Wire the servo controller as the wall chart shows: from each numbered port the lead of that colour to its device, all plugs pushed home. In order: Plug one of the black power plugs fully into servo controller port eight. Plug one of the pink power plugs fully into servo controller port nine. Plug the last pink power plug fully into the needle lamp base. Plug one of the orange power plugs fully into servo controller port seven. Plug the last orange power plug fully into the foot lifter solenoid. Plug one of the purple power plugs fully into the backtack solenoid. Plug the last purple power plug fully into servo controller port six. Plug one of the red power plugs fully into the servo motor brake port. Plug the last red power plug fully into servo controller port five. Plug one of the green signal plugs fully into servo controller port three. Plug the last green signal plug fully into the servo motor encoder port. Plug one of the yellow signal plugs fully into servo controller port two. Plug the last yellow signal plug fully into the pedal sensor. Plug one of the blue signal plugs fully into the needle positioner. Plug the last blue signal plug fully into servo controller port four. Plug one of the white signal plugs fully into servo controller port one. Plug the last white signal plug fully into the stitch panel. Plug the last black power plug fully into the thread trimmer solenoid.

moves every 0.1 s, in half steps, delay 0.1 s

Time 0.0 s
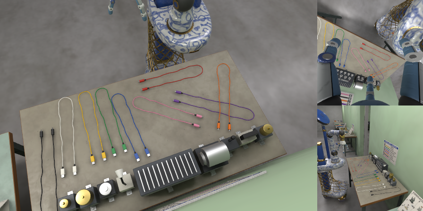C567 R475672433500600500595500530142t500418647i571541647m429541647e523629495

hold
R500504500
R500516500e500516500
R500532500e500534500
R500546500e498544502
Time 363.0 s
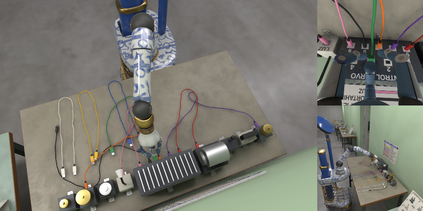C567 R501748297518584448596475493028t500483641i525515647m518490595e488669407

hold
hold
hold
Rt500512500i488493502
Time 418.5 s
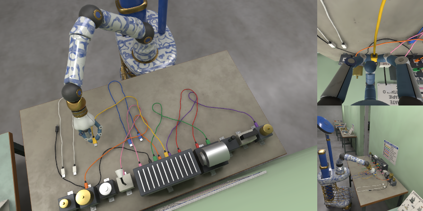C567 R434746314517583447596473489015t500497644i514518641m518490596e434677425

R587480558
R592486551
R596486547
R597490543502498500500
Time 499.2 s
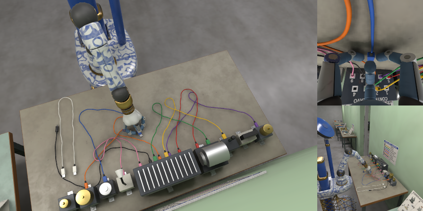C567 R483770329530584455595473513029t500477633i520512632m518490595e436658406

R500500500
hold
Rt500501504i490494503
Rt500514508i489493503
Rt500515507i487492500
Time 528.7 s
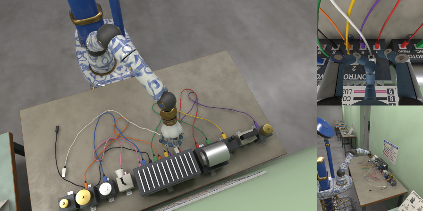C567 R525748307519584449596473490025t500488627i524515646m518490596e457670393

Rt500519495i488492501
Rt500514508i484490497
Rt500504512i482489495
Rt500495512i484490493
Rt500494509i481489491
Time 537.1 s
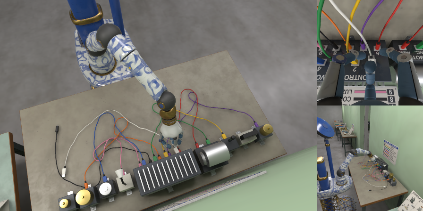C567 R524749307519584449596473490034t500480642i530517647m518490596e457670394

Ri483491499
Rt500512500i482490497
Ri480489493
R500500500t500506495i484491494
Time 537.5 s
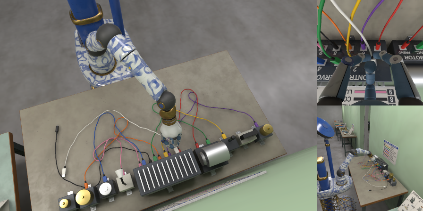C567 R524749308518584449596473490012t500494643i513508646m518490596e457670394

Rt500507494i480489490
Rt500506494i480488488
Rt500506494
Rt500508493
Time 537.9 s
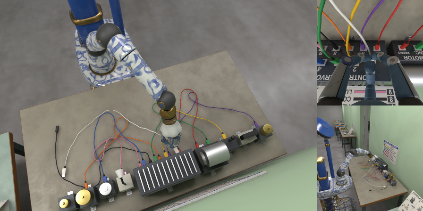C567 R524749308519584449596473490010t500494641i510506646m518490596e457670394

Rt500510491
Rt500513490
hold
hold
R502496494
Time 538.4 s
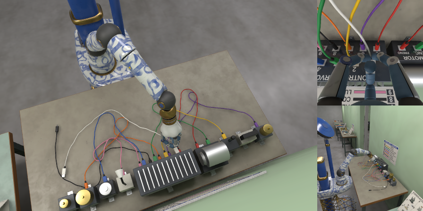C567 R524749308519584450596473490010t500493640i509506646m518490596e457670394

R505494492
R507494487
R507496483
R506498479t500505501
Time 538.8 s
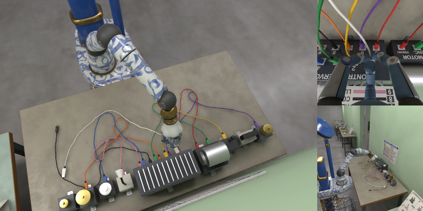C567 R525748308518585450596473490010t500493640i509506646m518490596e457671393

R506500477t500510498
R505500482t500515494
R504502480t500520487
Rt500521485
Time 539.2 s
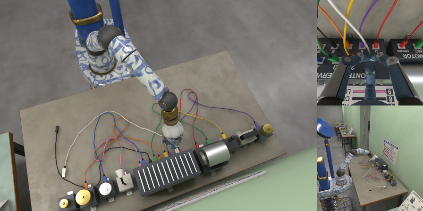C567 R526747307518585450596474490009t500493643i508506646m518490596e458672392

hold
hold
Rt500482499i512507499
Rt500481501i512505499
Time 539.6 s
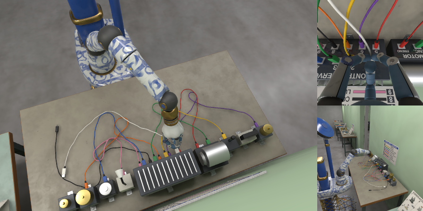C567 R525748307518585450596474490009t500494642i508507646m518490596e458672392

Rt500482500i513504498
Rt500489500i511507497
Rt500498500i512508497
Rt500503501i513509501
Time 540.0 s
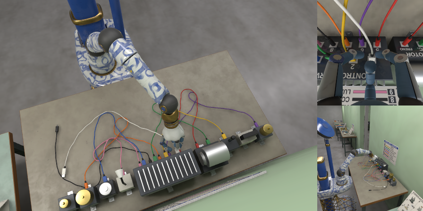C567 R526748304518584449596473490031t500474641i521512643m518490596e459672391

Rt500506501i506504504
R500500500i500500504
hold
hold
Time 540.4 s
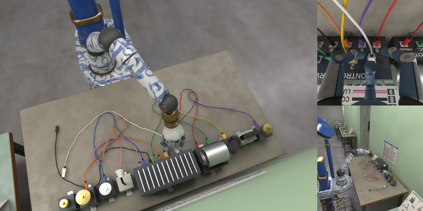C567 R526748304518584449596473490037t500478642i532519646m518490596e459672391

R498494504t500501499
R497488510
R494476521
R488468531
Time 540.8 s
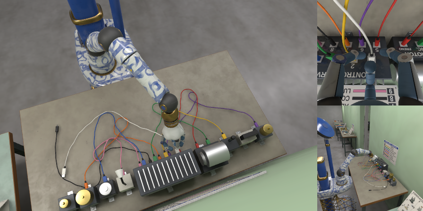C567 R526747305518584449596473490034t500480642i530518646m518490596e458672392

R484464547
R478466558
R478472558
R480480552
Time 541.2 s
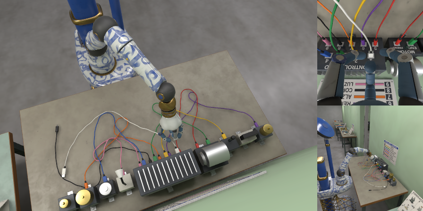C567 R523740314519584449596473490034t500480641i530517646m518490596e453665400

R487492537
R492498523
hold
hold
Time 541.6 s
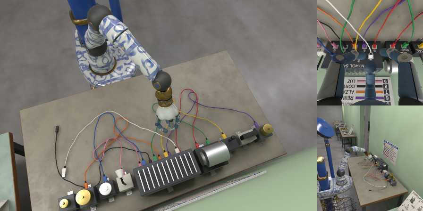C567 R519737323519584449596473490034t500480641i530517646m518490596e449661407

hold
R476498500t500500491i488493486m478512529
R450496498t500497491i490494486m466519535
R421496494500502500500
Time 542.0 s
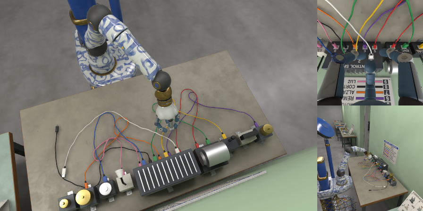C567 R518737323518584449596473490029t500480639i526515643m515492603e448660407

R405498485500504500500m477513513
R396500480500506500500
R396502476
R398506474502506502500
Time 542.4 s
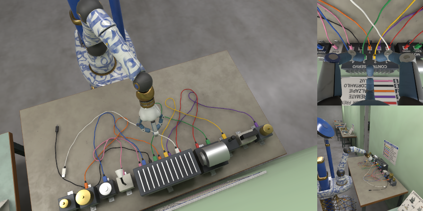C567 R499737320518584448595472488028t500477632i519511632m482510631e439656412

R398506472502506502500
R398508472500506500500
R399508469500506500500
R401508469500506502500
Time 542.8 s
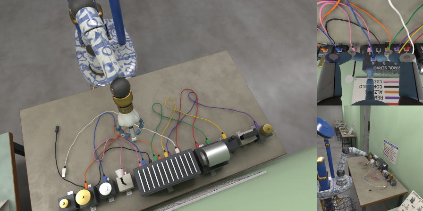C567 R477738314516584448595473484030t500477632i520511632m480511632e433655414

R399510467500506502500
R399512467500506500500
R401514467500506500500
R401514467500506500500
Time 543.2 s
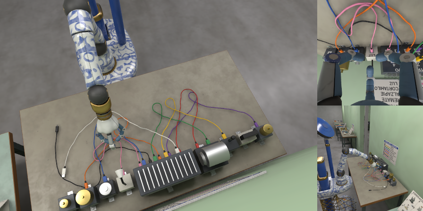C567 R455740307514584448594473480030t500477632i520511632m480511632e428655412

R401516465500506502500
R403518465498508502500
R403522463498508500500
R403522463500506500500
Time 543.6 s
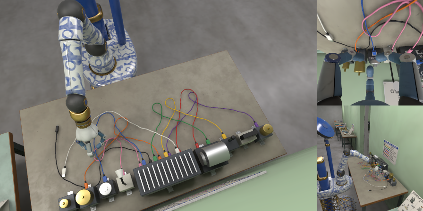C567 R434744299511584447593473476030t500477633i520511632m480511632e423657407

R403524463500506500500
R407530463498506500500
R411536463498506500500
R415548460498506502500
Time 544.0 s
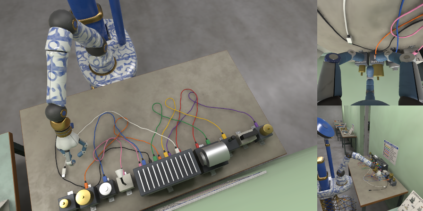C567 R414749291509584446592473472030t500477633i520511632m480511632e416661398

R427556463
R452550472498504500500
R477540482
R493522492
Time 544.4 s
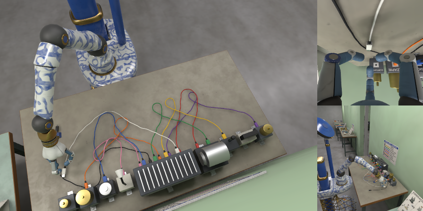C567 R399760284507584446591473470030t500477633i520511632m480511632e407668388

hold
hold
hold
Rm510494503
